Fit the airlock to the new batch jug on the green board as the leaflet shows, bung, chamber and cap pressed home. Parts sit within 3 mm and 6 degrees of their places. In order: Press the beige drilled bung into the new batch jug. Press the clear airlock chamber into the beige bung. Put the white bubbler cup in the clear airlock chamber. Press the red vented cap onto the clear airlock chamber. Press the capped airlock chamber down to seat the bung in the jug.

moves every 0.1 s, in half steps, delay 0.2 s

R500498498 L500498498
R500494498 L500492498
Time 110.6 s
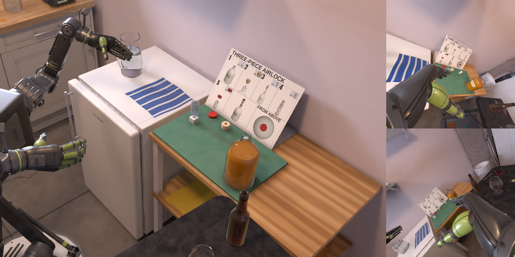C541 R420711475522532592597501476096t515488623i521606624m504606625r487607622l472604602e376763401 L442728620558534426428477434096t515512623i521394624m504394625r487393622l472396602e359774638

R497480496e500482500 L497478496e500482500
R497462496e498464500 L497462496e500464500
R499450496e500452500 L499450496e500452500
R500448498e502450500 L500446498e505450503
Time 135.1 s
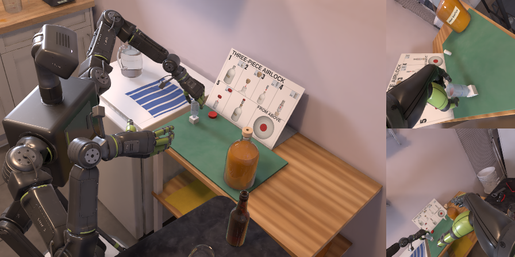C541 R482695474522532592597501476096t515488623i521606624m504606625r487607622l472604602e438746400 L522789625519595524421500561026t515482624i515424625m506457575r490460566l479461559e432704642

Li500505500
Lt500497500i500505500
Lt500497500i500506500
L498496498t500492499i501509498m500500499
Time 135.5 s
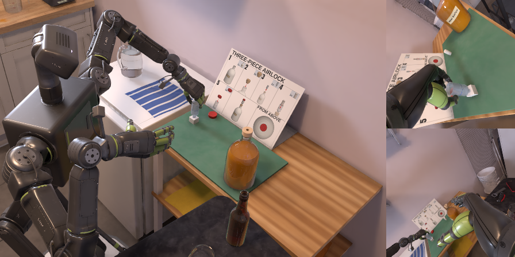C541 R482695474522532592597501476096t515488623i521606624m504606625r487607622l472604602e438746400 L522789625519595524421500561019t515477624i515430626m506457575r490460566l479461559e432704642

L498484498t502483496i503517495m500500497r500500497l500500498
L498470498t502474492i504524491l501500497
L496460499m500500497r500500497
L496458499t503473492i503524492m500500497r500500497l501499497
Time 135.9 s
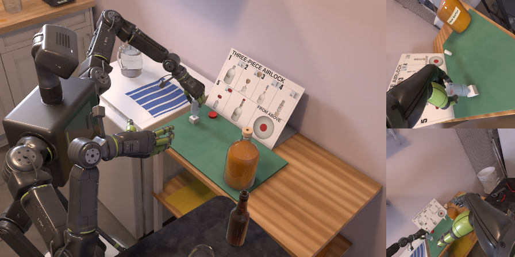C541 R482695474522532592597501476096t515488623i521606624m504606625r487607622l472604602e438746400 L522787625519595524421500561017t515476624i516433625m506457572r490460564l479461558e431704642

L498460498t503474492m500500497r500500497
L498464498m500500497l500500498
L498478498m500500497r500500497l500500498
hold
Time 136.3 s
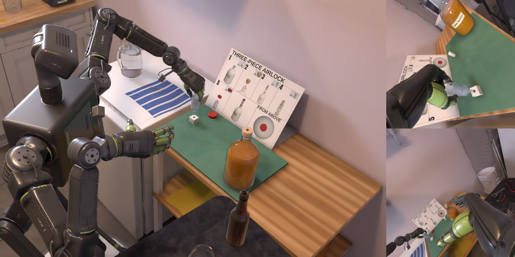C541 R482695474522532592597501476096t515488623i521606624m504606625r487607622l472604602e438746400 L522779625519595524421500561016t515476624i515432625m507457569r490460561l479460555e428702641

Lm500500497r500499497l500499498
hold
Lm500500497l500499498
hold
L498494498m500499498r500499499l500499499
L499478496500502500500
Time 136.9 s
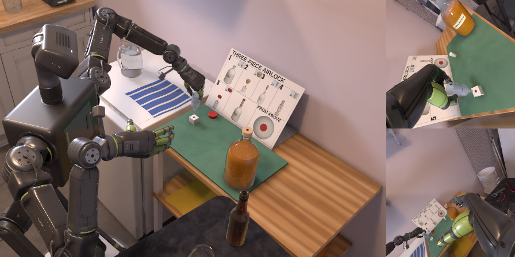C541 R482695474522532592597501476096t515488623i521606624m504606625r487607622l472604602e438746400 L522778625519595524421500561016t515476624i515432625m507457564r490459557l478459552e427702641

L501456492500506500500
L505428483500514500500m500499500r499498499
L512410470500520500500
L518404457500524500500
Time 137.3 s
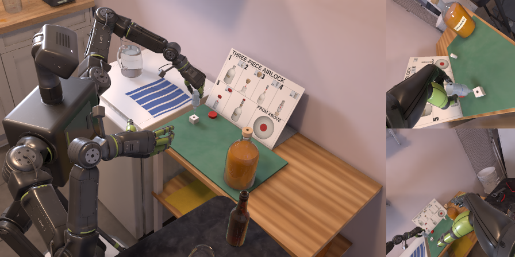C541 R482695474522532592597501476096t515488623i521606624m504606625r487607622l472604602e438746400 L523772624519595524423500563017t515476624i515432625m507456563r490459556l478458551e426702641

L522410446498524500500
L529416437498526500500
L532420432498526500500
L535426426500526500500
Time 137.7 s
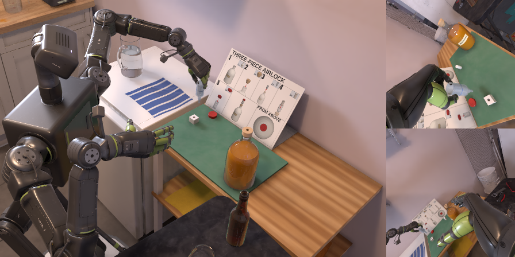C541 R482695474522532592597501476096t515488623i521606624m504606625r487607622l472604602e438746400 L527755615523595520433501574017t515476624i515432625m507455563r490457556l478458551e429704642

L536432421500524500500
L538438419498524498500
L538442419498524498500
L540446417500524500500
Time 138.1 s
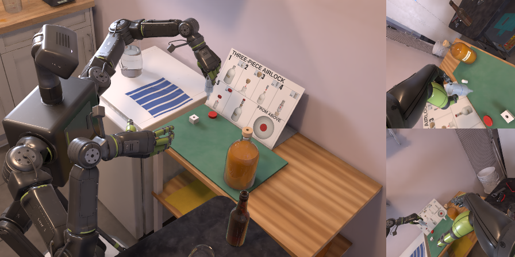C541 R482695474522532592597501476096t515488623i521606624m504606625r487607622l472604602e438746400 L536737597526595514451501587017t515475624i515432625m507455563r490457556l478458551e454721639

L541448411500524500500
L540452407500526500500
L540456407500526498500
L540462407500524498500
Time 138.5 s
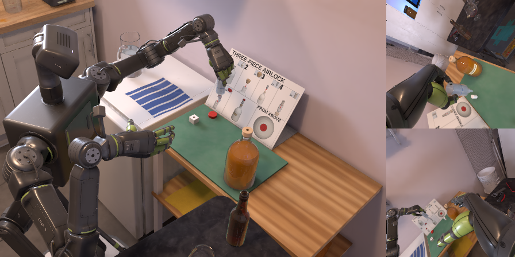C541 R483695474522532592597501476096t515488623i521606624m504606625r487607622l472604602e438746400 L546727579528596507467503594017t515475624i515432625m507455563r490457556l478458551e482731621

R496498501 L542466406500524498500
L544470406500526498500
L546476406500524498500
L544484406500522498500
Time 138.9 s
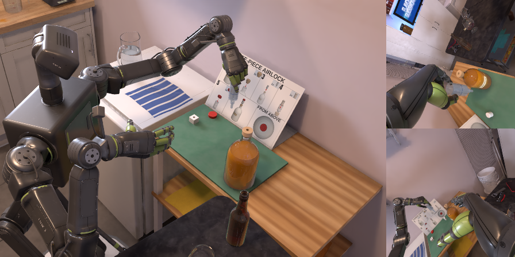C541 R482695474522532592597501476096t515488623i521606624m504606625r487607622l472604602e438746400 L556719559529596501486503599017t515475624i515432625m507455563r490457556l478458551e496724602

L541494411498520498500
L527510439498512498500
L513524470500504498500
L503518491
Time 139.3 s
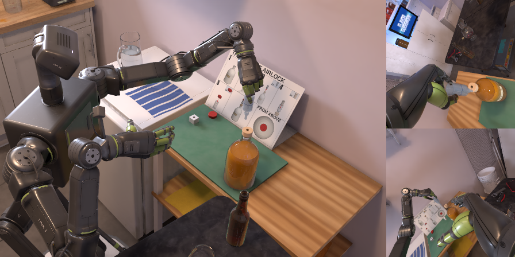C541 R482695474522532592597501476096t515488623i521606624m504606625r487607622l472604602e438746400 L566717539529596496502504600017t515475624i515432625m507455563r490457556l478458551e502718585

L498506500
hold
hold
hold
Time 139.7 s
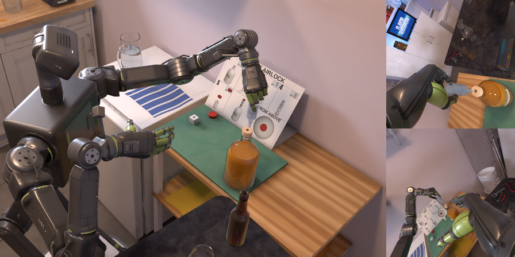C541 R482695474522532592597501476096t515488623i521606624m504606625r487607622l472604602e438746400 L567720537529596496503503600017t515475624i515432625m507455563r490457556l478458551e503720585

L492506501
L488514502
L490520504
L494522503e498512512
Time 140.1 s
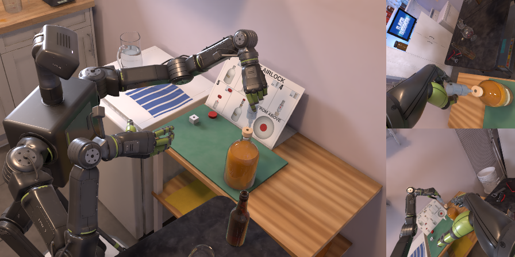C541 R482695474522532592597501476096t515488623i521606624m504606625r487607622l472604602e438746400 L566722537530595496502503600017t515475624i515432625m507455563r490457556l478458551e502722586

L496524501
L498522498
L498522500
L498520500
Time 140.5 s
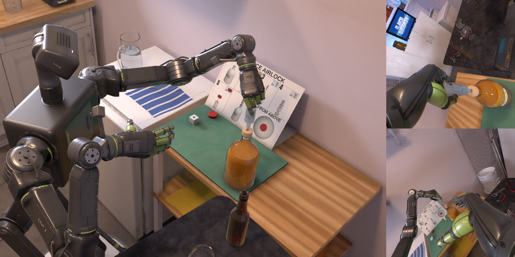C541 R482695474522532592597501476096t515488623i521606624m504606625r487607622l472604602e438746400 L566726538530595496502503600017t515475624i515432625m507455563r490457556l478458551e502724588

L498516500
L498514500
L498512502t504475492
hold
